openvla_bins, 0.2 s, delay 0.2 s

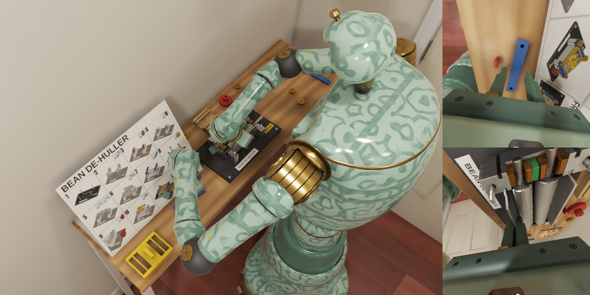R 83 -38 1478, 36 10 93, -75 -56 35, 2. L -108 156 1393, 0 55 84, -63 -65 43, 36. Base. Camera 1286, 0 -55 -83

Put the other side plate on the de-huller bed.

128 128 128 128 128 128 40 128 128 128 128 128 128 83 128 128 128
